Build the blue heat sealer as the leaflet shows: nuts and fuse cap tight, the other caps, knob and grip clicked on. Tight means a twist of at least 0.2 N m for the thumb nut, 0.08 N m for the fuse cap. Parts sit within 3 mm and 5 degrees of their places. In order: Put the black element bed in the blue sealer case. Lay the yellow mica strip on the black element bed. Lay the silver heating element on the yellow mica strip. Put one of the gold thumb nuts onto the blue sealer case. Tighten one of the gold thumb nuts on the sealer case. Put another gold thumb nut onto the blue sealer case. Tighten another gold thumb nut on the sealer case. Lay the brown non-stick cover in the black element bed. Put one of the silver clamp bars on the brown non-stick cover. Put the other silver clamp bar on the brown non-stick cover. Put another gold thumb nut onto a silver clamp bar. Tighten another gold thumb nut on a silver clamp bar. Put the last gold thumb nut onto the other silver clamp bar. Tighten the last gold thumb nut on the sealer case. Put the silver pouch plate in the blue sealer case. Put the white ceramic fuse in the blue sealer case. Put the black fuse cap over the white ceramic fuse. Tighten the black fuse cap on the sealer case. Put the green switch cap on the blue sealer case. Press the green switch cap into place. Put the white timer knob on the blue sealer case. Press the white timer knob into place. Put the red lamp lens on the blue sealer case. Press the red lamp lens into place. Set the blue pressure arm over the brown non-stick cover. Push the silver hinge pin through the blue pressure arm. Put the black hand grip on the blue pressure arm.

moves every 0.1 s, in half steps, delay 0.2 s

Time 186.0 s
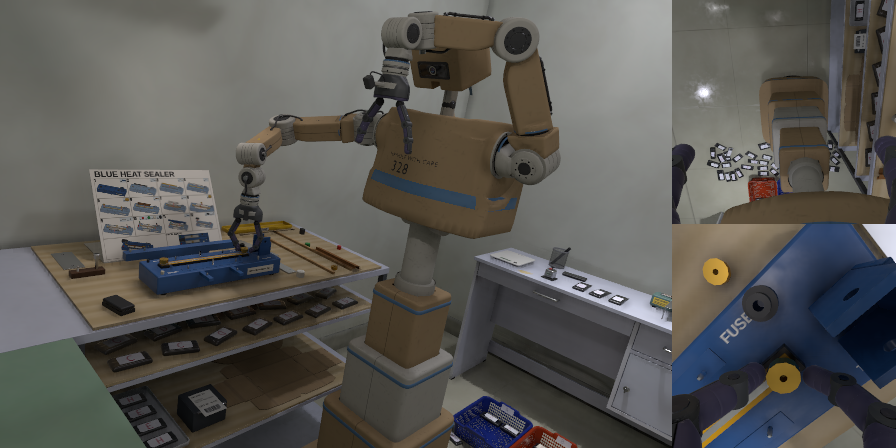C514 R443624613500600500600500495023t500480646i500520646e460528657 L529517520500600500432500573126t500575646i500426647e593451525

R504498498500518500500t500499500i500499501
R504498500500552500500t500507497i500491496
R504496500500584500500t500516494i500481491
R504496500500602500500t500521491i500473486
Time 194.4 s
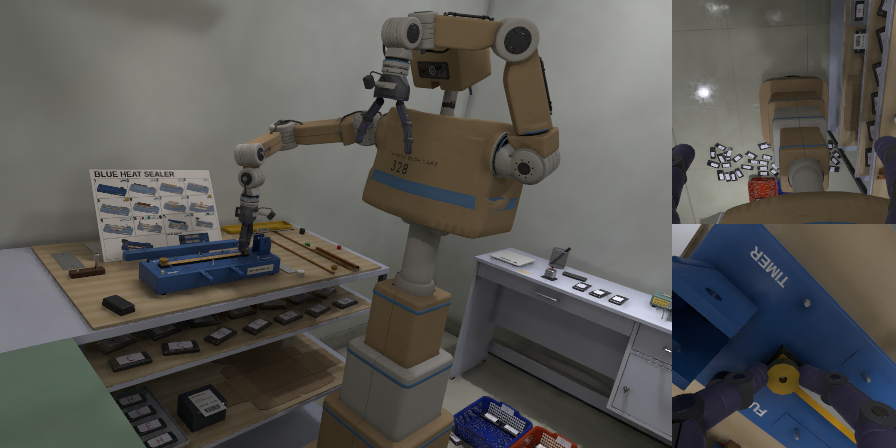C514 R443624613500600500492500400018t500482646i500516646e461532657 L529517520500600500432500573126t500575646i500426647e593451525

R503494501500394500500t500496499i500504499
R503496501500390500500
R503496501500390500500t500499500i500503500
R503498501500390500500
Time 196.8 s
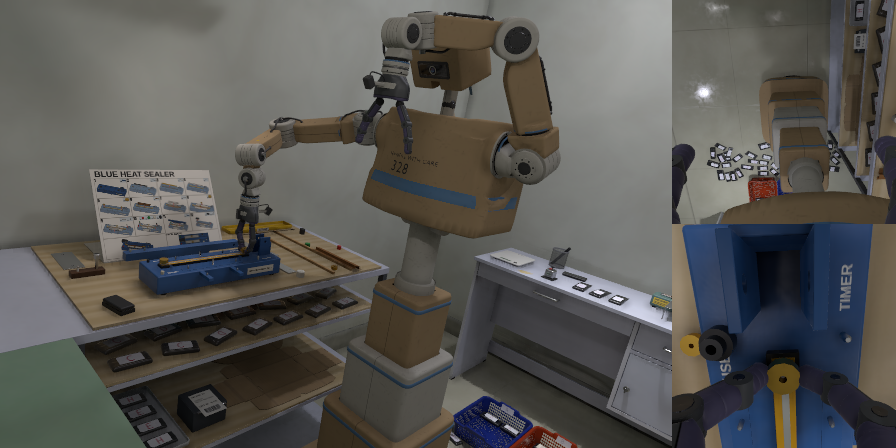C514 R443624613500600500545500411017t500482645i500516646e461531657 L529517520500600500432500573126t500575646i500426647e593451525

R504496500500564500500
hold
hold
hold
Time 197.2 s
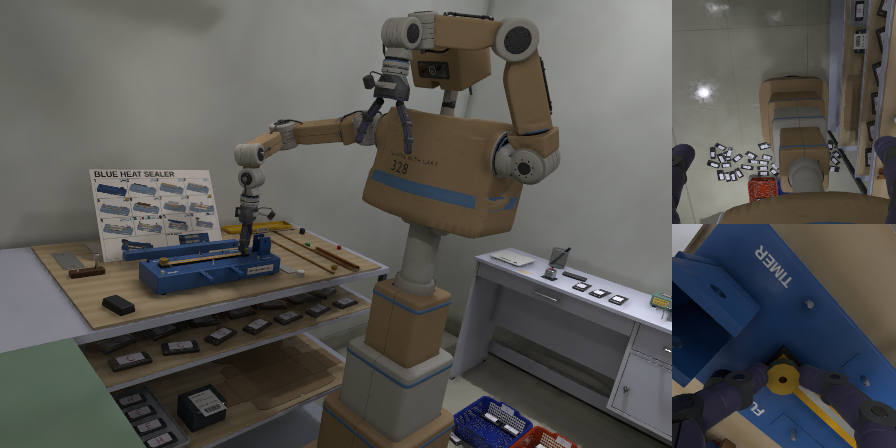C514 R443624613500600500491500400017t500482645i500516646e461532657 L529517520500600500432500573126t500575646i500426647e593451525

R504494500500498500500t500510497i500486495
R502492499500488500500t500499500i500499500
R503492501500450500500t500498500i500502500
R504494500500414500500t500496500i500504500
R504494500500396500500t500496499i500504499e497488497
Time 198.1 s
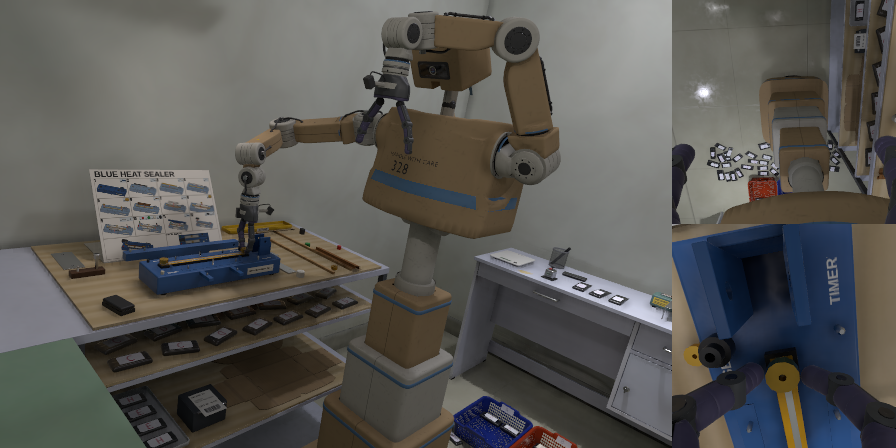C514 R443623613500600500568500427028t500477646i500521646e461530657 L529517520500600500432500573126t500575646i500426647e593451525

R503496501500398500500i500501500
R502496499500434500500t500499500i500501500
hold
hold
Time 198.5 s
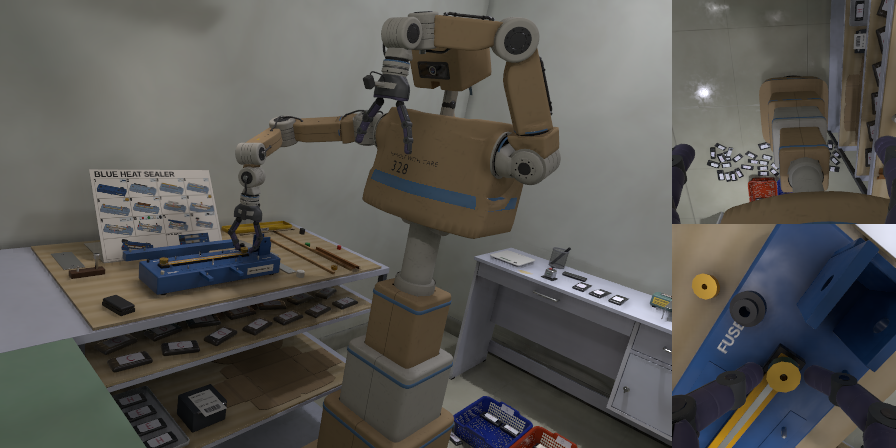C514 R443623613500600500600500492029t500477646i500522646e461529657 L529517520500600500432500573126t500575646i500426647e593451525

hold
Rt500504500i500496500
R504498500500502500500
R504500500500504500500t500504500i500496500
R504500500500506500500t500504500i500496500
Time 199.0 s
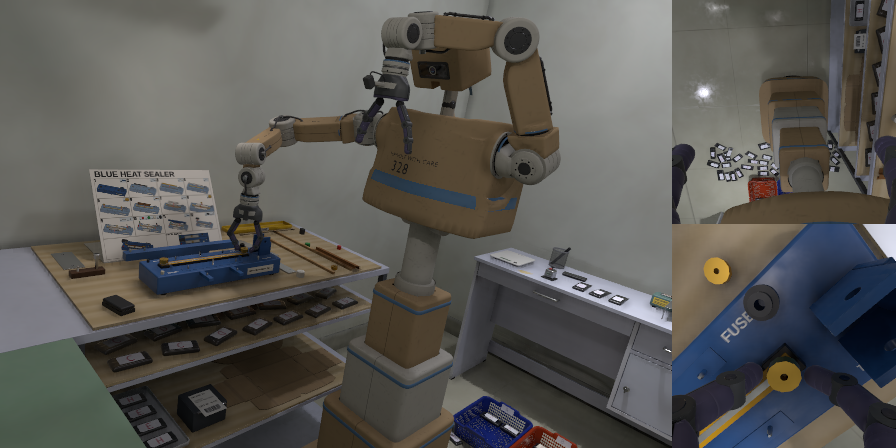C514 R443624613500600500600500496026t500479646i500521646e460529657 L529517520500600500432500573126t500575646i500426647e593451525

R502498499500508500500t500504500i500496500
R502496499500518500500t500499500i500496500
R504496500501552502500t500503499i500495498
R504496500501586502500t500510496i500484493e500498500
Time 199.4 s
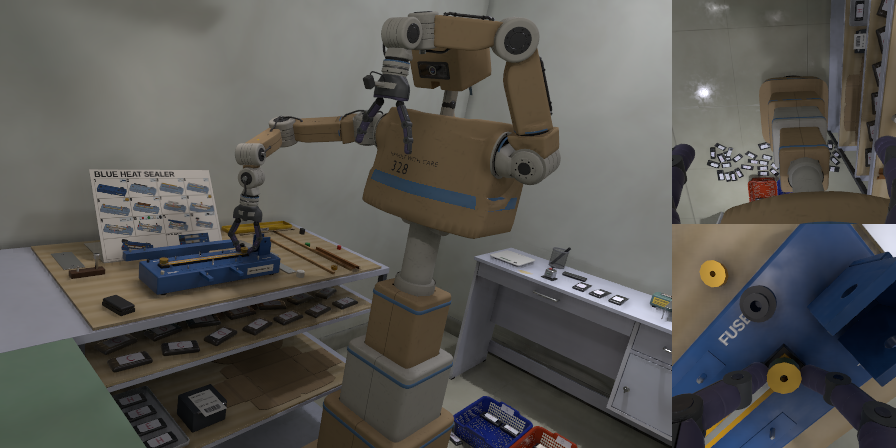C514 R443624613500600500599500489021t500481646i500518647e460529656 L529517520500600500432500573126t500575646i500426647e593451525

R502496499498600501500t500519492i500475488
R502496499498604501500t500520491i500474487
R504496498500604500500t500519492i500474488
R504496498500606500500i500473487
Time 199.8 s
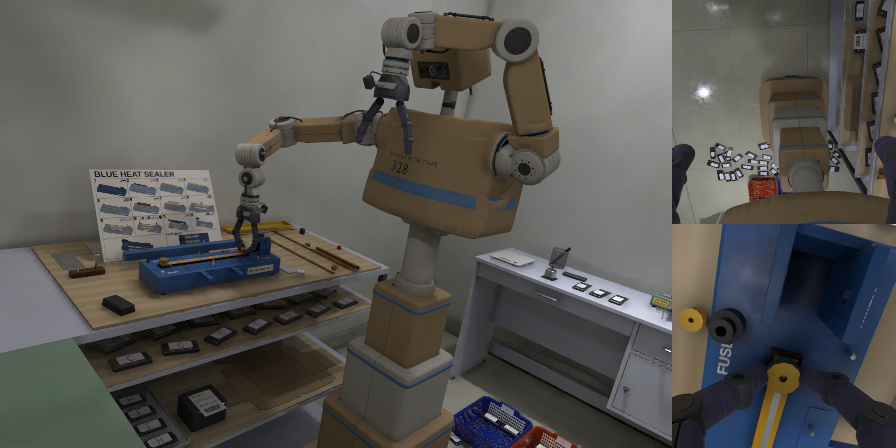C514 R443624613500600500570500428018t500482645i500516646e461530657 L529517520500600500432500573126t500575646i500426647e593451525

R504496498500608500500
R504496498500600500500
R504496498500562500500
R504496500500524500500
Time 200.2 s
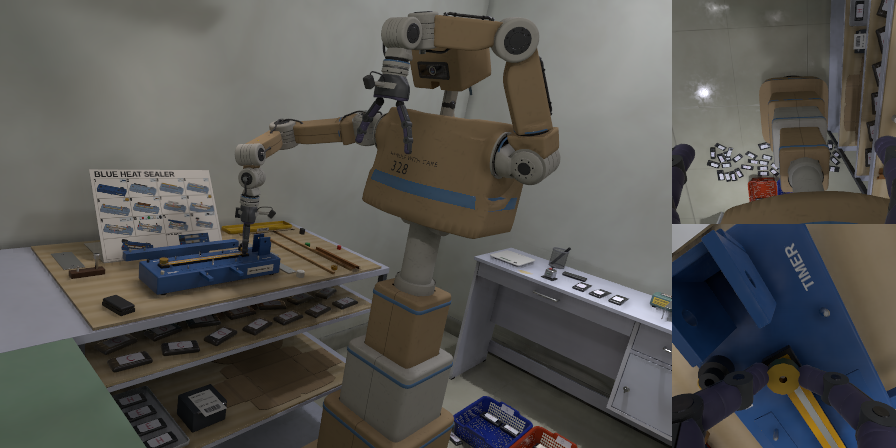C514 R443624613500600500501500400017t500482645i500516646e461532657 L529517520500600500432500573126t500575646i500426647e593451525

hold
hold
R504494498498496501500t500514494i500480491
R504494498498486501500t500505499i500493498
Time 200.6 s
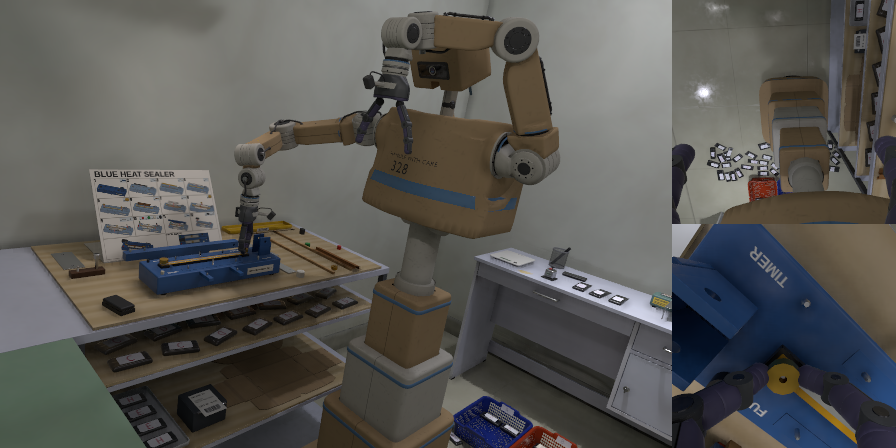C514 R443624613500600500490500400017t500482645i500516646e461532657 L529517520500600500432500573126t500575646i500426647e593451525

R504492500500450500500t500499500i500501500
R504492500500412500500t500497500i500503500
R503494501500394500500t500496500i500504500e495486494
R503496501501390502500
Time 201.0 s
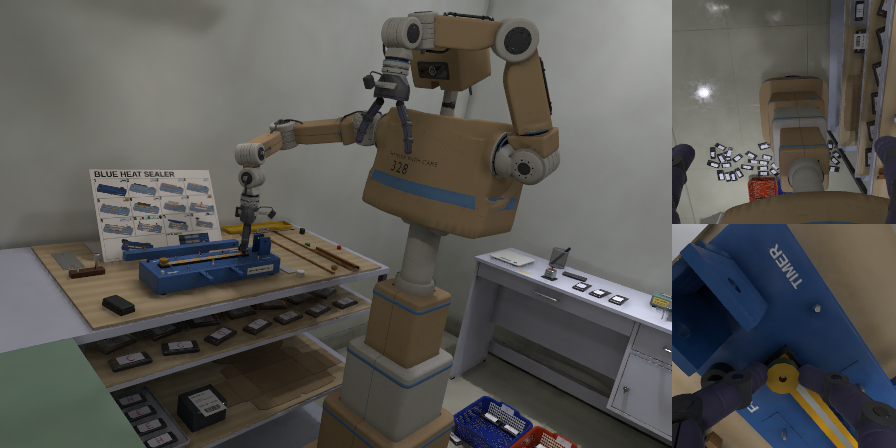C514 R443624613500600500525500403022t500480646i500518646e461532657 L529517520500600500432500573126t500575646i500426647e593451525

R503496501501390502500t500499500
R503498501500390500500i500502500
R503496501500390500500t500499500i500502500
R503496501501396502500i500502500
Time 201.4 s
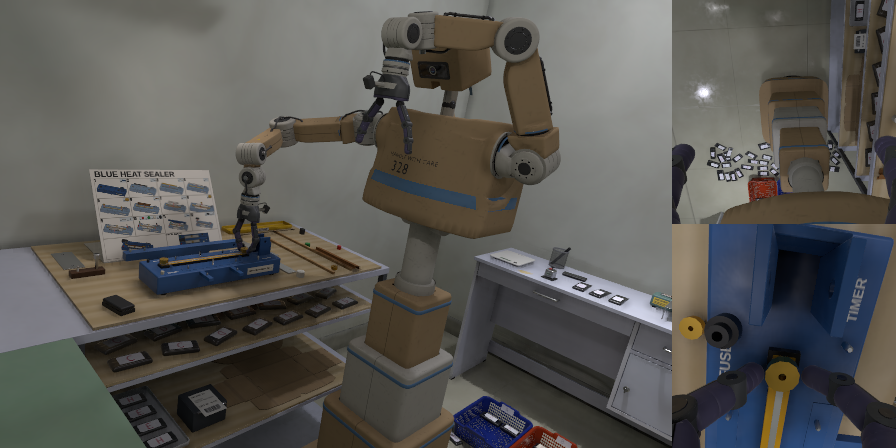C514 R443624613500600500587500451027t500477646i500521646e461529657 L529517520500600500432500573126t500575646i500426647e593451525

R503496501501436502500
R502496499500474500500i500501500
hold
hold
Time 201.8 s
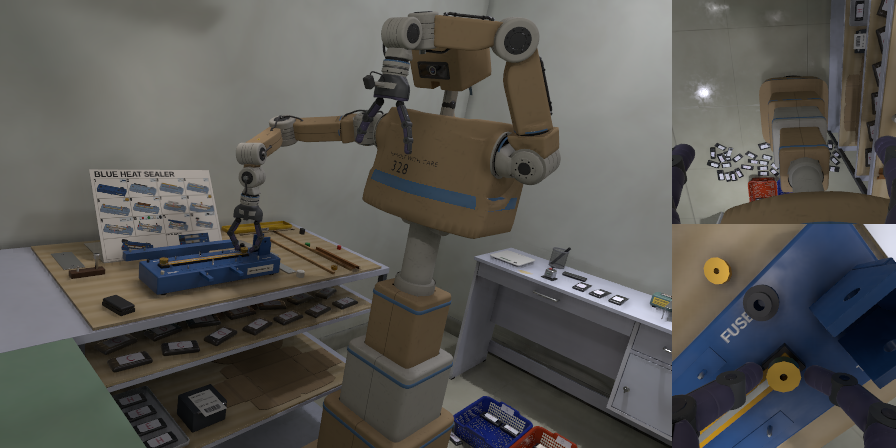C514 R443623613500600500600500499030t500476646i500523646e460529657 L529517520500600500432500573126t500575646i500426647e593451525

R504498500500502500500t500505500i500496500
R504498500500504500500
R504498500t500505500i500496500
R503498501501504502500t500505500i500496500
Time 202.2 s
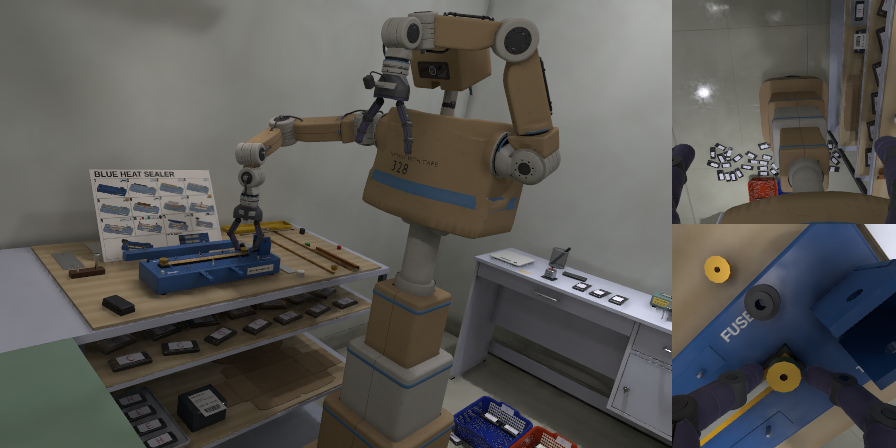C514 R443624613500600500600500497024t500480646i500521646e460529657 L529517520500600500432500573126t500575646i500426647e593451525

R504498500500510500500t500499500i500496500
R504498500500518500500t500501500i500499500
R504498500500548500500t500509497i500489496
R504498498500580500500t500517493i500480491
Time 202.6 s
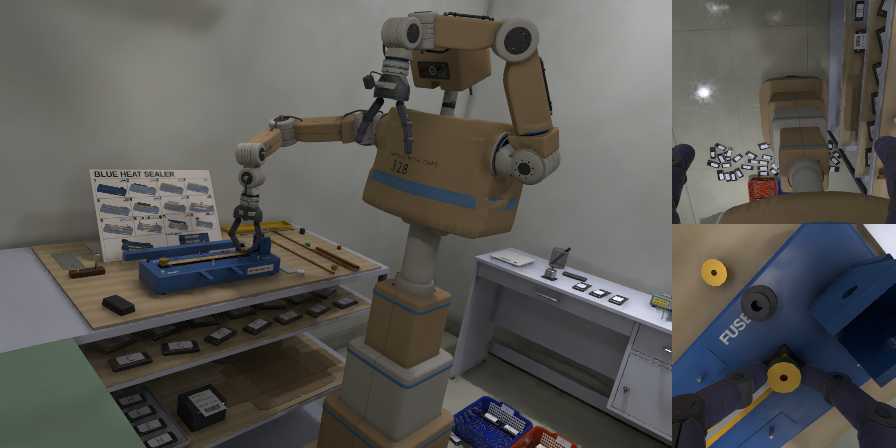C514 R443624613500600500600500490022t500480646i500518647e461529657 L529517520500600500432500573126t500575646i500426647e593451525

R504498500500596500500t500521490i500473487
R504496500500598500500t500520491
R504496498500598500500e500504496
R504496498500594500500
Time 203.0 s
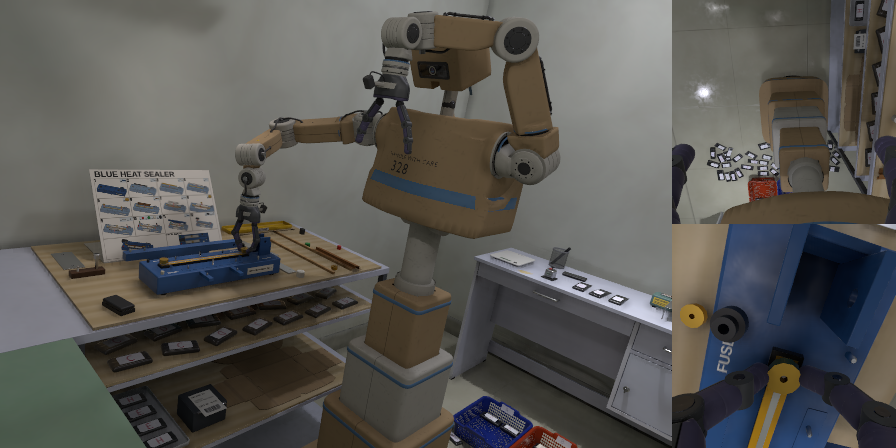C514 R443624613500600500574500433018t500483645i500517646e461531657 L529517520500600500432500573126t500575646i500426647e593451525

R504496498500558500500
R504496498500520500500
hold
hold
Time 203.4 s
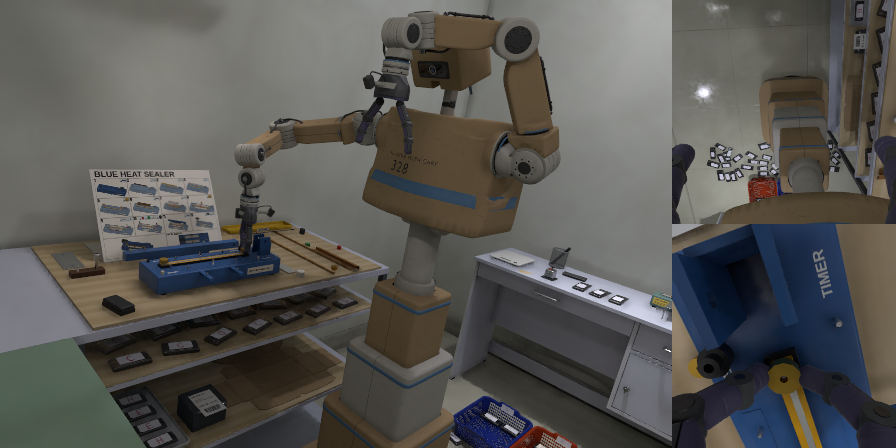C514 R443624613500600500538500407018t500483646i500517646e461531657 L529517520500600500432500573126t500575646i500426647e593451525

R504494498500498500500t500510496i500486495
R504494498500488500500t500501500i500499500
R504492498498448501500t500498500i500502500
R504492500498406501500t500496500i500504500
R503494501501388502500i500504500
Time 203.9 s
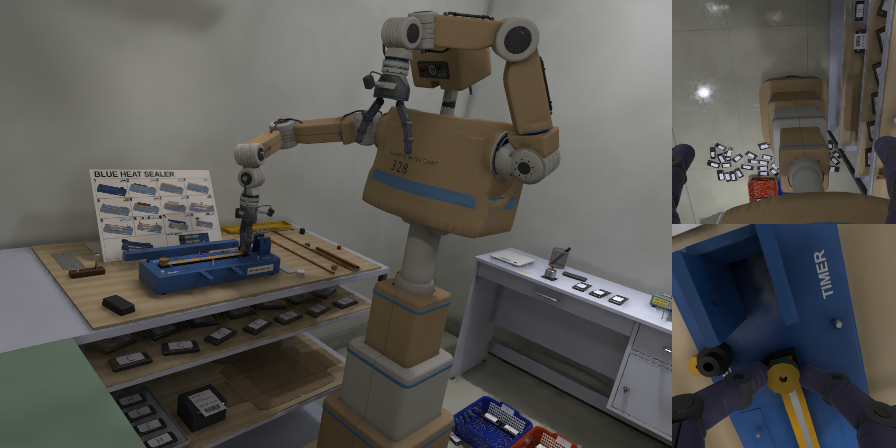C514 R443624613500600500552500415021t500480646i500518646e461531657 L529517520500600500432500573126t500575646i500426647e593451525

R503496501501392502500
R502498499500430500500t500499500e495488494
Rt500499500i500502500
Rt500499500
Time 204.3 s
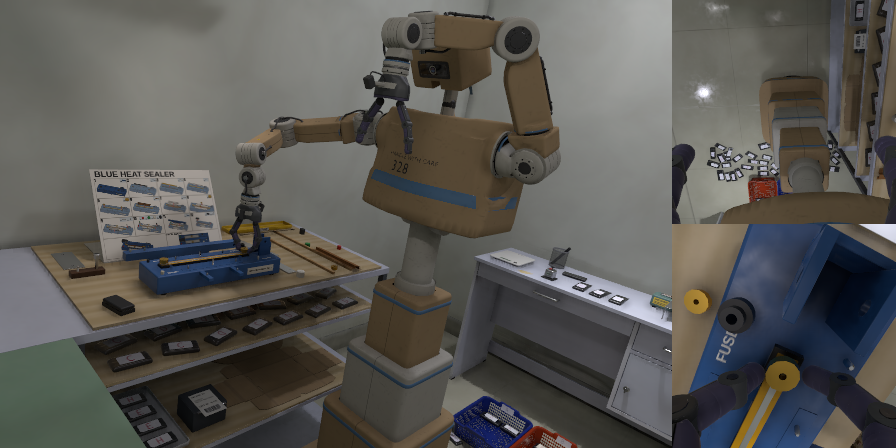C514 R443624613500600500595500469027t500478646i500521646e461529657 L529517520500600500432500573126t500575646i500426647e593451525

Rt500499500
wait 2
Rt500505500i500496500
hold
R504498500500504500500t500505500
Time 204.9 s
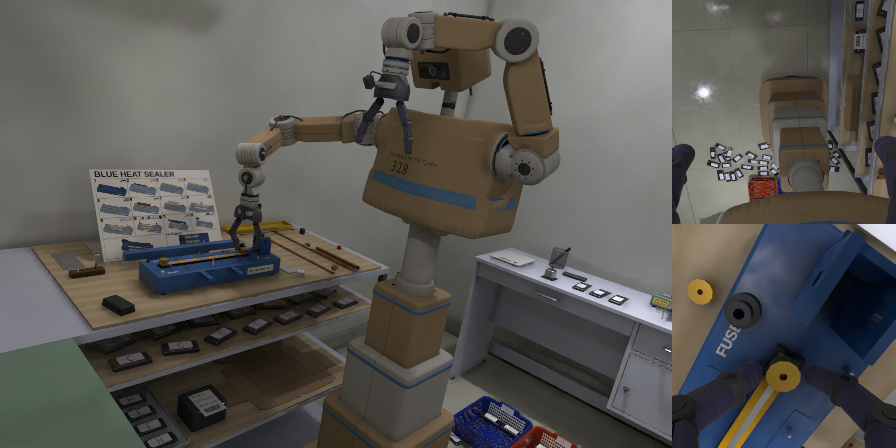C514 R443624613500600500595500470029t500477646i500522646e460529657 L529517520500600500432500573126t500575646i500426647e593451525

R504498500500506500500t500505500i500496500
R503498501500508500500t500499500i500496501
R504498500500516500500t500499500
R504498500500550500500t500510496i500487495
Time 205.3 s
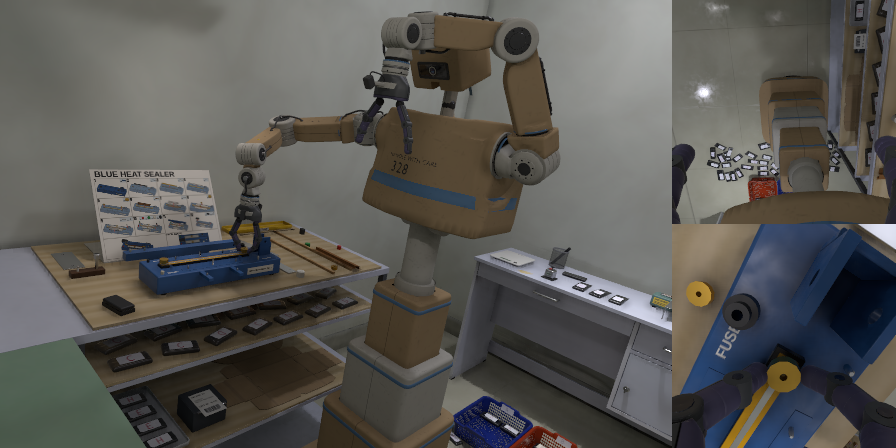C514 R443624613500600500594500466021t500481646i500519647e460529657 L529517520500600500432500573126t500575646i500426647e593451525

R502498499500576500500t500521491i500475487
R502496499500558500500t500522491i500475487
Rt500517494i500479491
R504496500501504502500t500518493i500478490
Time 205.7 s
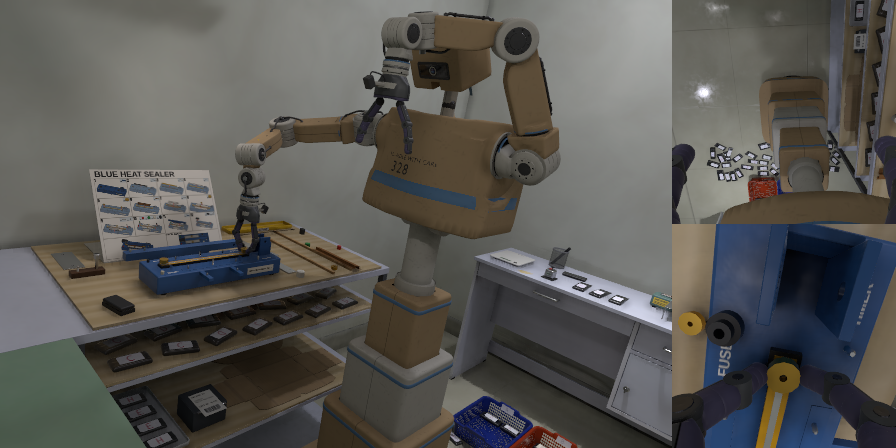C514 R443624613500600500574500432019t500482646i500517646e461530657 L529517520500600500432500573126t500575646i500426647e593451525

Rt500520491i500474487
R504496500500500500500t500523490i500470485
Rt500525488i500467482
Rt500528486i500464479
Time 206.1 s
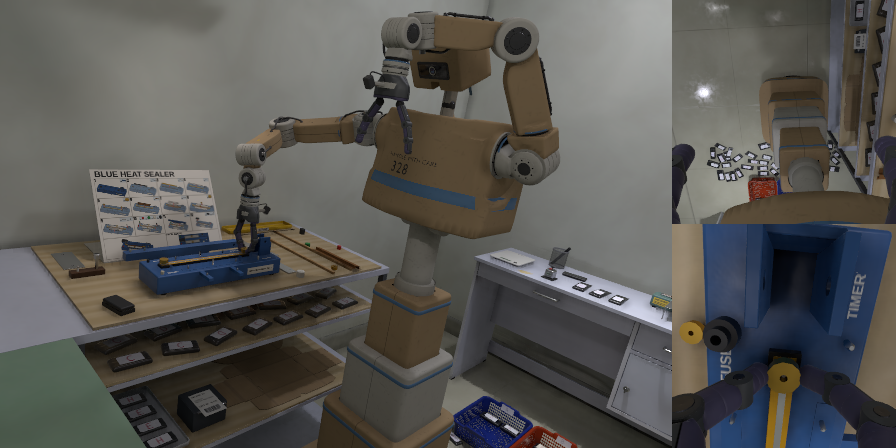C514 R443624613500600500573500431019t500482646i500517646e461530657 L529517520500600500432500573126t500575646i500426647e593451525

R504496498500504500500
R504496498500522500500
R504496498500540500500
R506496499500550500500
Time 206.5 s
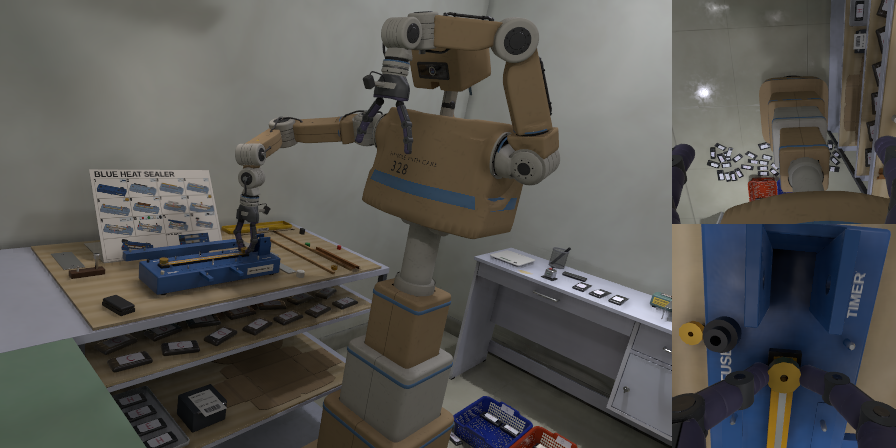C514 R443624613500600500568500426017t500483646i500517646e461530657 L529517520500600500432500573126t500575646i500426647e593451525

R505496498500548500500
R504496498500532500500
hold
hold
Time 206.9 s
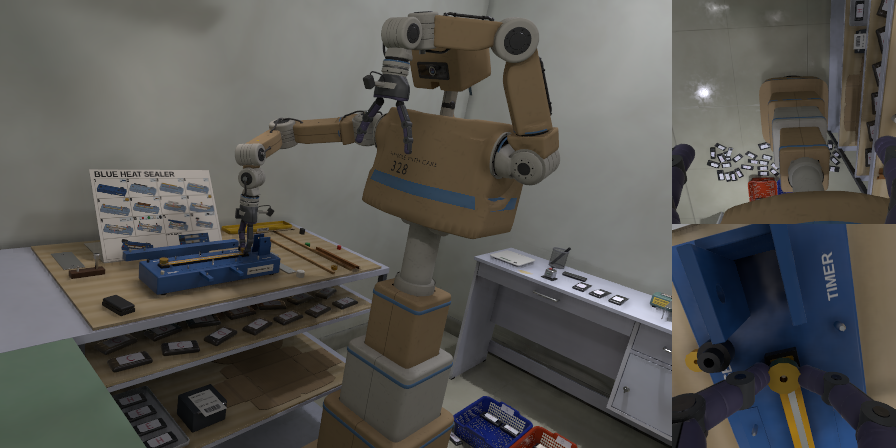C514 R443624613500600500542500409017t500483646i500516646e461531657 L529517520500600500432500573126t500575646i500426647e593451525

R504494498498522501500
R504494498498542501500
R504496498500550500500
R504496498500550500500
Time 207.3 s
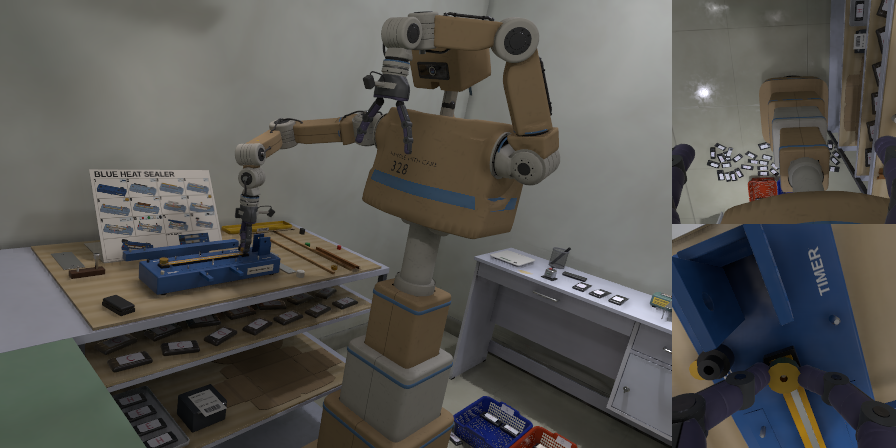C514 R443624613500600500528500404017t500483646i500516646e461531657 L529517520500600500432500573126t500575646i500426647e593451525

R504494498500532500500
hold
R504496498
hold
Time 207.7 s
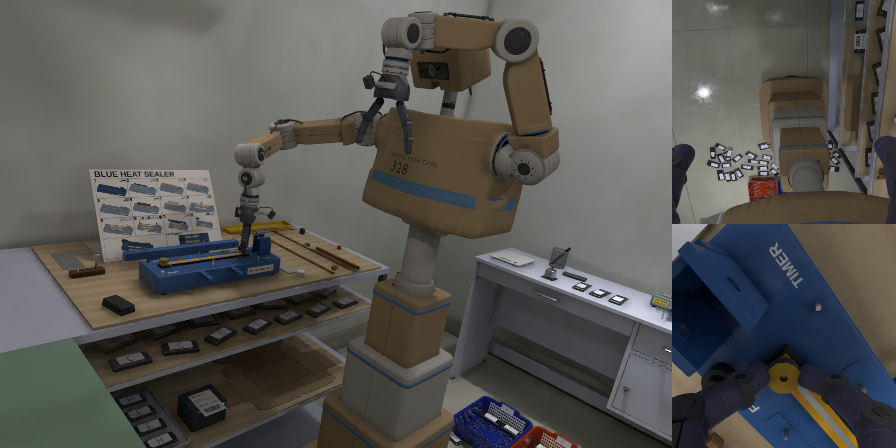C514 R443624613500600500505500400016t500483646i500516645e461532657 L529517520500600500432500573126t500575646i500426647e593451525

Rt500520491i500473487
R504494498500498500500t500507498i500490497
R504494498500490500500t500499500i500501500
R502494499500456500500t500497500i500503500
R503494501500422500500t500496500i500505500
R503494501500404500500
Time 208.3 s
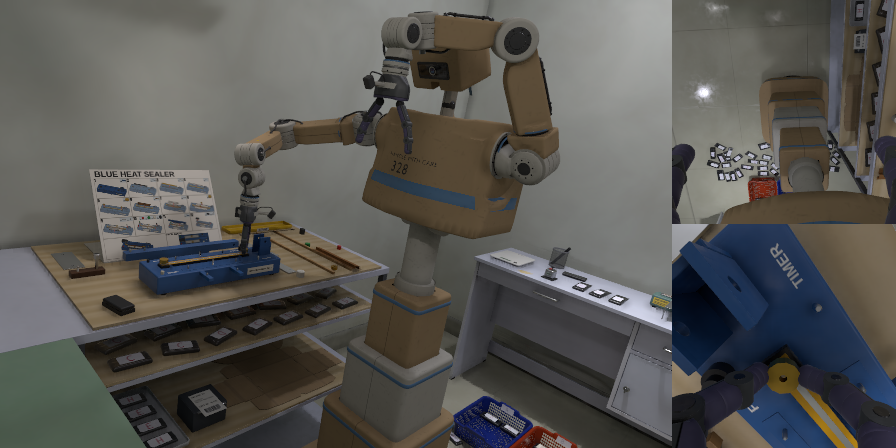C514 R443624613500600500512500401020t500481646i500517646e461532657 L529517520500600500432500573126t500575646i500426647e593451525

R503496501500400500500t500498499
R503498503501400502500e497486497
R503496501501400502500t500499500i500501500
R503496501500402500500i500501500
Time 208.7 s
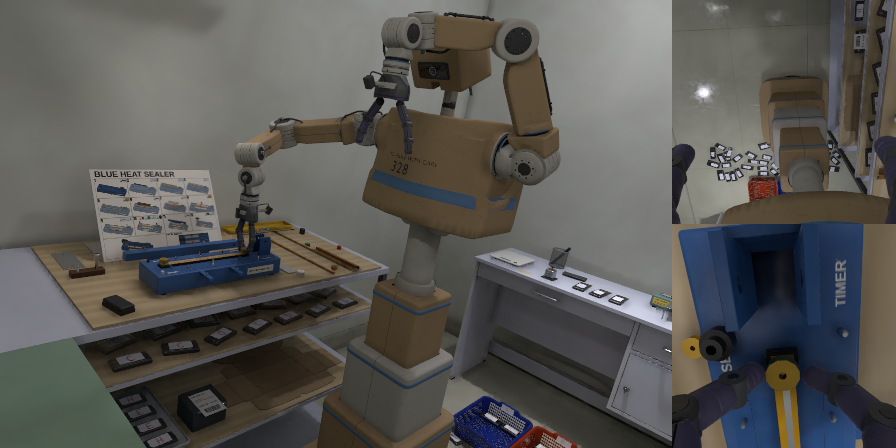C514 R443624613500600500573500432028t500477646i500521646e461530657 L529517520500600500432500573126t500575646i500426647e593451525

R504496500500406500500i500502500
R503496501500442500500
R503496501500478500500
hold
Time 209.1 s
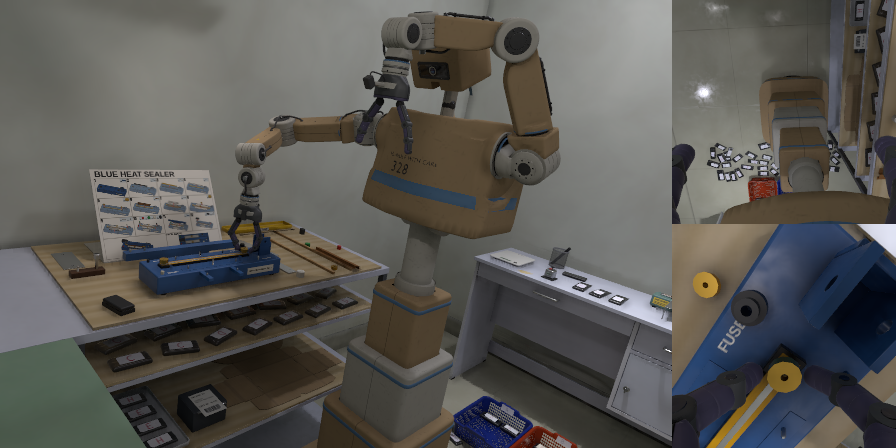C514 R443624613500600500600500493030t500476646i500523646e460528657 L529517520500600500432500573126t500575646i500426647e593451525

hold
R504498500t500505500i500496500
R504498500500502500500
R504498498500504500500t500505500
R504498498500506500500t500505500i500496500
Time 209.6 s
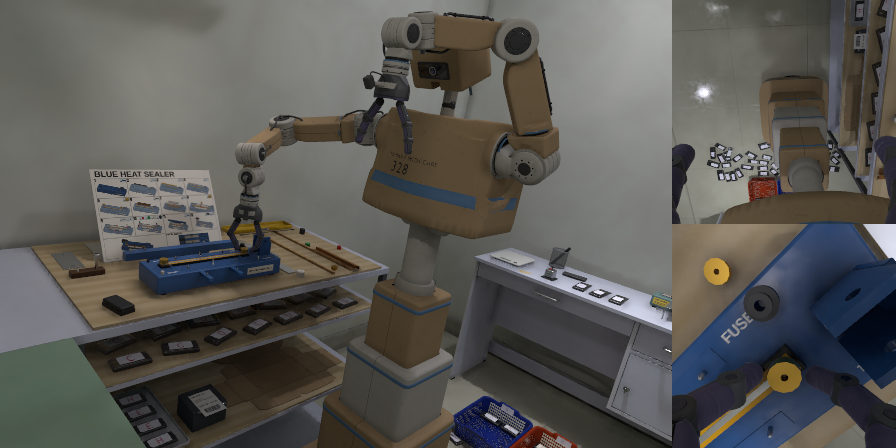C514 R443624613500600500600500496027t500479646i500522646e460528657 L529517520500600500432500573126t500575646i500426647e593451525

R504498500500508500500t500500499i500496501
R504498500500510500500t500499500
Rt500507498i500494498
Rt500518494i500480491
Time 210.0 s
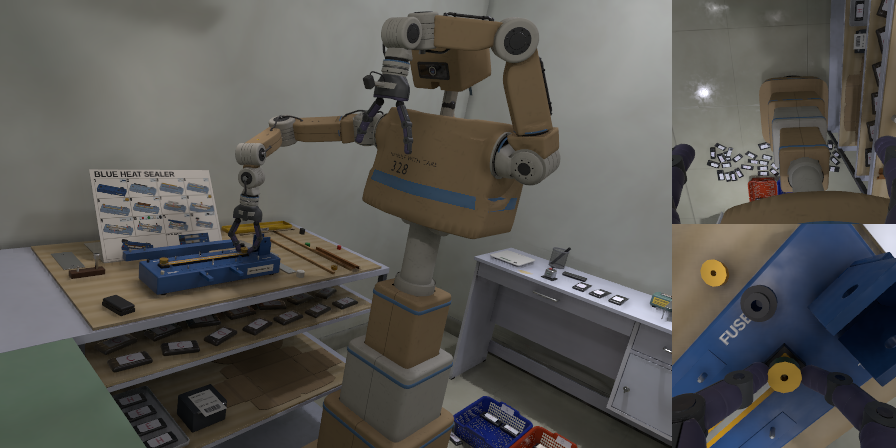C514 R443624613500600500600500491021t500481646i500519647e460529656 L529517520500600500432500573126t500575646i500426647e593451525

Rt500527488i500468482
Rt500528486i500465479
Rt500528486i500464479
hold
R504496500500504500500
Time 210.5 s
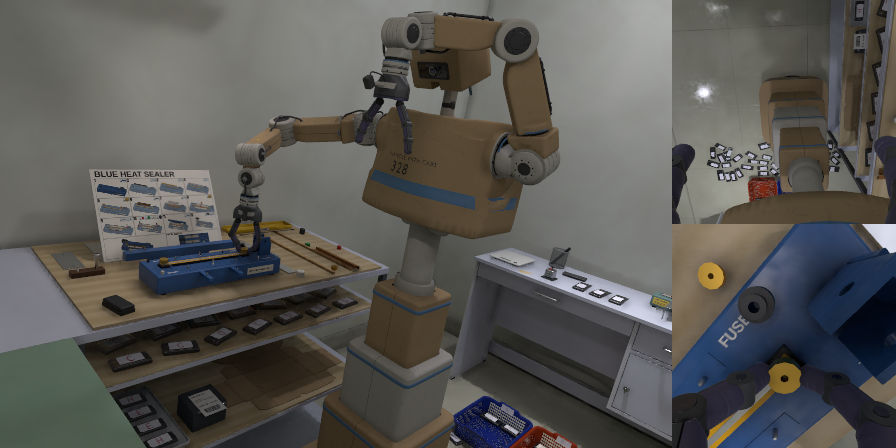C514 R443624613500600500599500490017t500483646i500517646e460529656 L529517520500600500432500573126t500575646i500426647e593451525

R506496499500522500500t500527486
R506496499500542500500
R506496499500552500500
R506496499500550500500
R506496499500532500500
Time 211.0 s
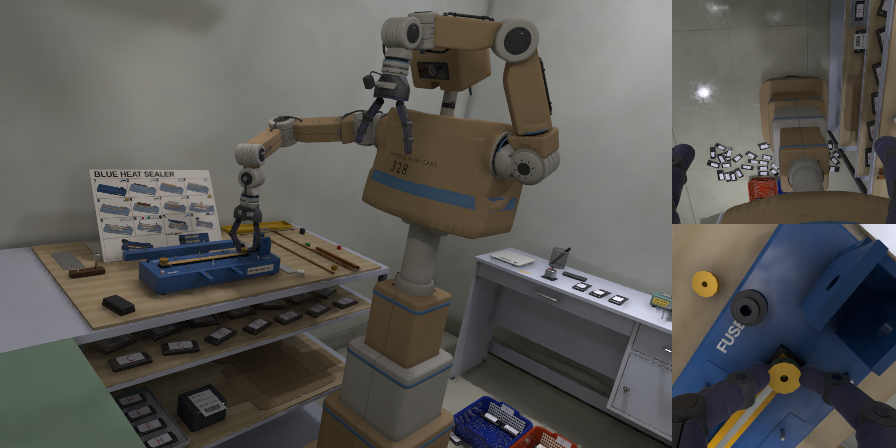C514 R443624613500600500595500470017t500483646i500517646e461529657 L529517520500600500432500573126t500575646i500426647e593451525

hold
hold
hold
R505496498500522500500
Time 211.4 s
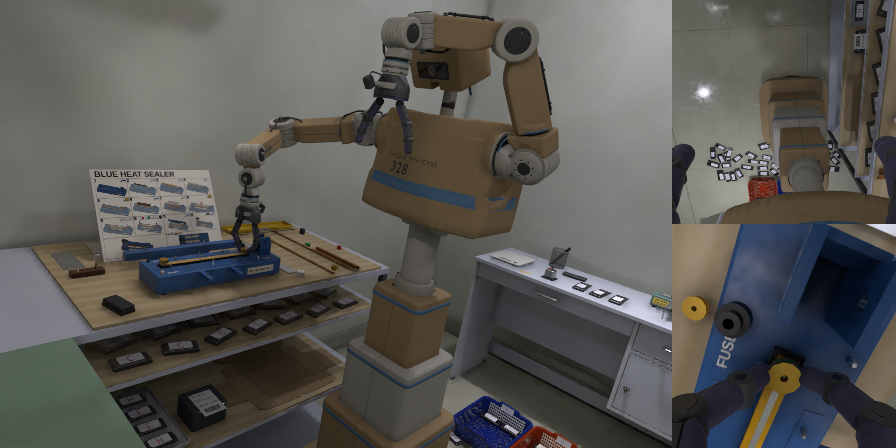C514 R443624613500600500588500453017t500483646i500517646e461530657 L529517520500600500432500573126t500575646i500426647e593451525

R505496498500544500500
R505496498500554500500
R505496498500550500500
R505496498498534501500
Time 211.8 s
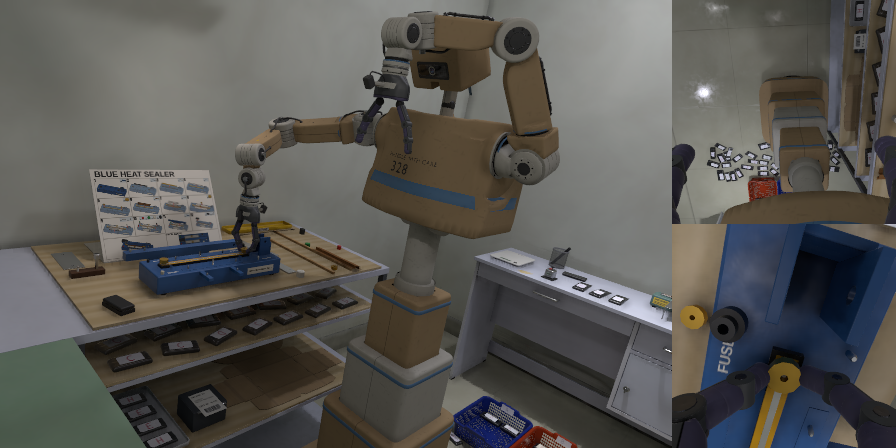C514 R443624613500600500578501437017t500483646i500517646e461530657 L529517520500600500432500573126t500575646i500426647e593451525

hold
hold
R505496498499520498500
R505496498499536498500
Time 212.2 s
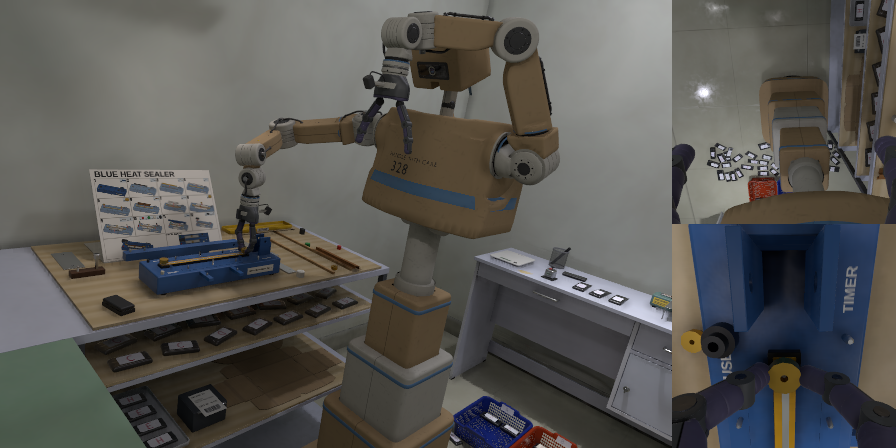C514 R443624613499600500565501424017t500483646i500517646e461531657 L529517520500600500432500573126t500575646i500426647e593451525

R505496498500528500500
R505496498500512500500
hold
hold
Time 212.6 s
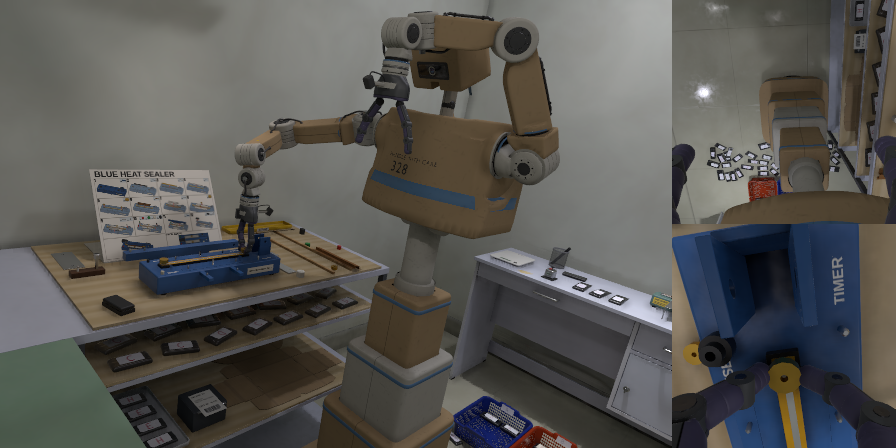C514 R443624613500600500553500415018t500483646i500517646e461531657 L529517520500600500432500573126t500575646i500426647e593451525

R505496498500520500500
R505496498500536500500
R506496499500528500500
R510496502500512500500
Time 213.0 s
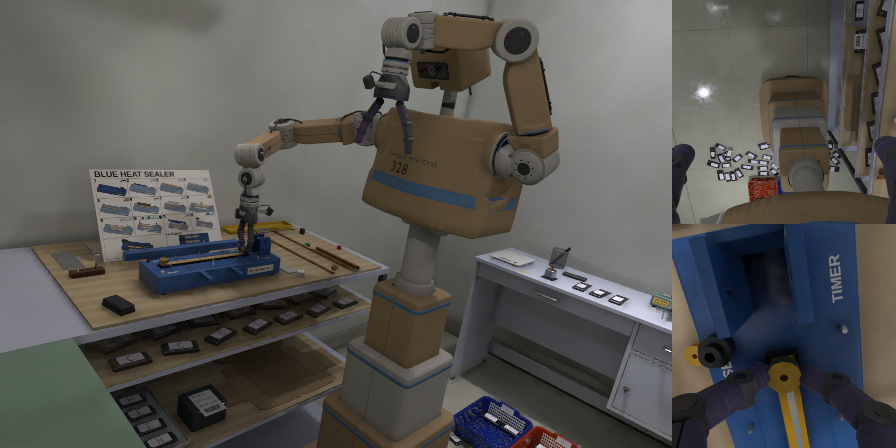C514 R442624612499600500545501411017t500483646i500516646e461532657 L529517520500600500432500573126t500575646i500426647e593451525

hold
R512496501
Rt500521491i500473487
Rt500507498i500490497
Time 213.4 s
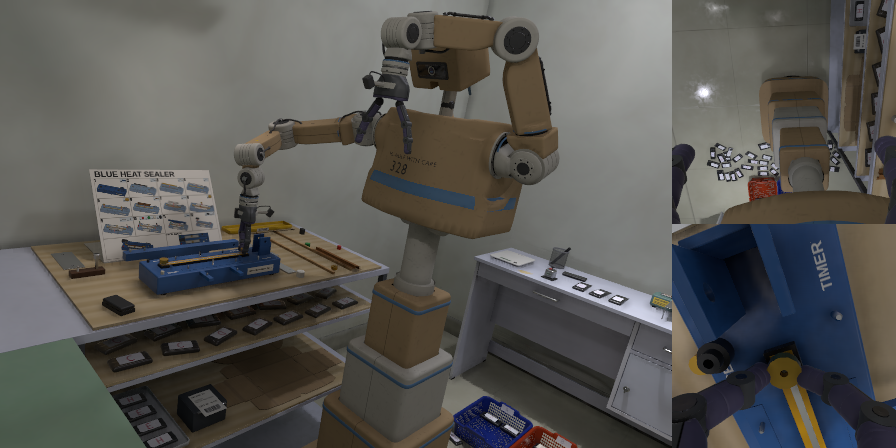C514 R442624612499600500537501407016t500483646i500516645e461532657 L529517520500600500432500573126t500575646i500426647e593451525

Rt500499500i500501500
Rt500497500i500503500
Rt500496499i500505500
Rt500498499
Ri500502500
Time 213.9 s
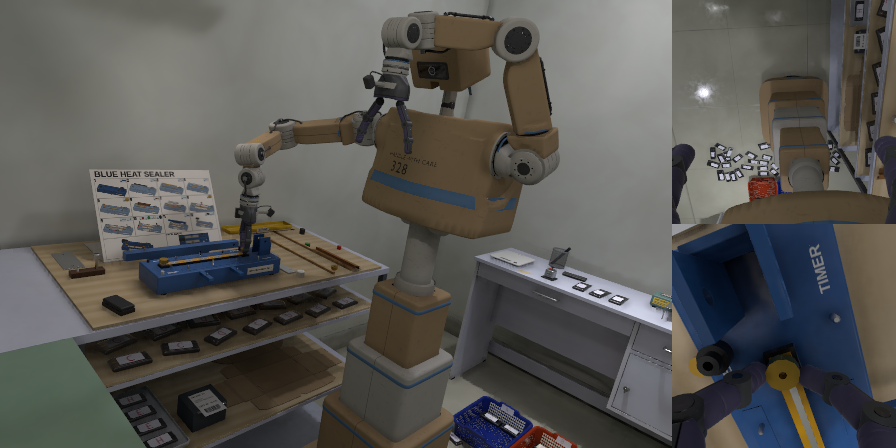C514 R443624613499600500537501407023t500479647i500519646e461532657 L529517520500600500432500573126t500575646i500426647e593451525

Rt500499500i500501500
R502494499i500501500
R502480499t500499500
R503466501i500501500
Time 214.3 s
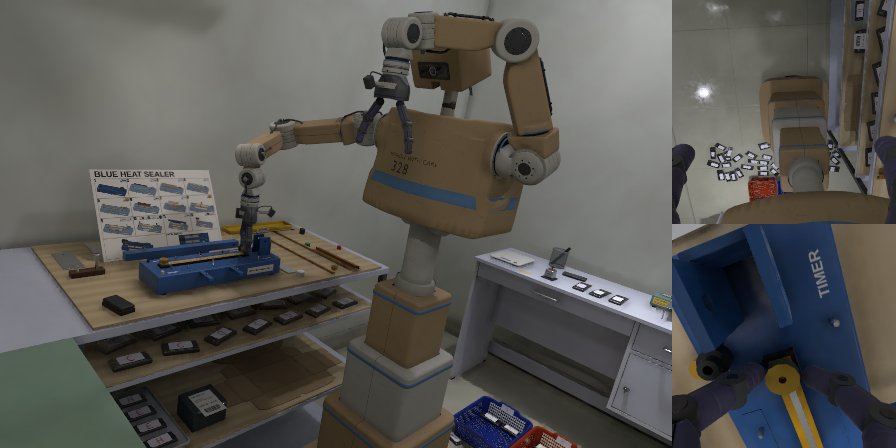C514 R443624613500600500537500407027t500477646i500521646e461532657 L529517520500600500432500573126t500575646i500426647e593451525

R504462500e497478503
R504464500e496474502
R502478499
hold
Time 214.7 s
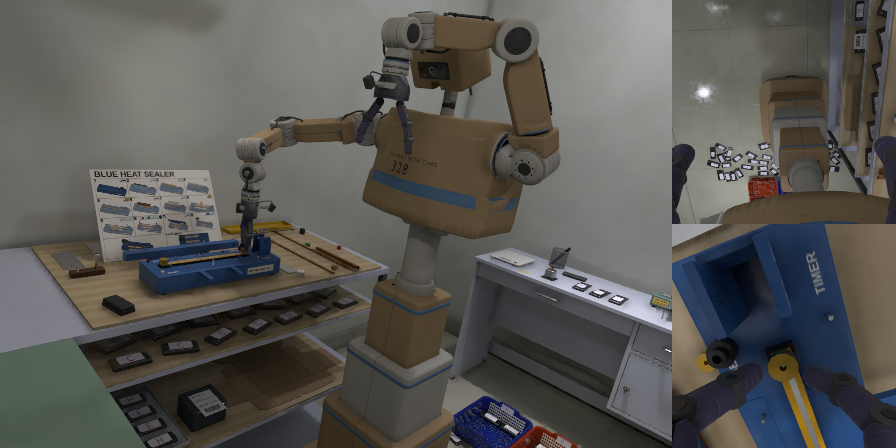C514 R443618613499600500537500407029t500477646i500522646e461527658 L529517520500600500432500573126t500575646i500426647e593451525

hold
R504496500
Ri500501500
Rt500492503i500508503
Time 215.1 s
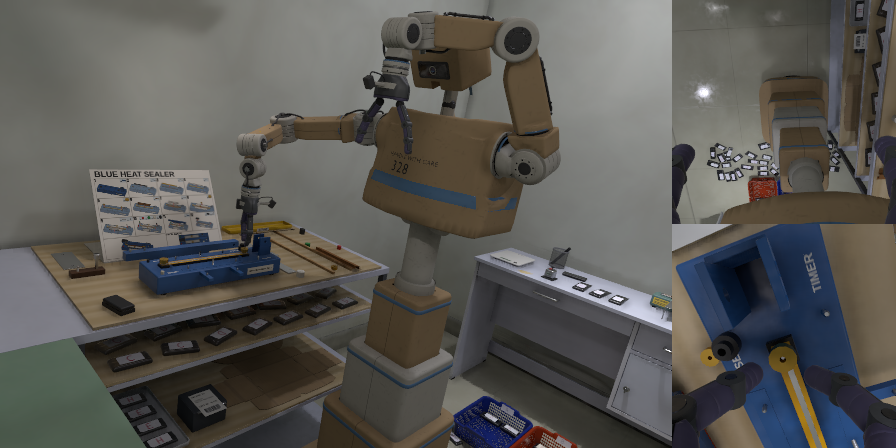C514 R443616613500600500537500407029t500477646i500522646e461527658 L529517520500600500432500573126t500575646i500426647e593451525

Rt500479505i500524505
Rt500463503i500537503
Rt500460498i500540498
Ri500531495
Rt500484496i500518496
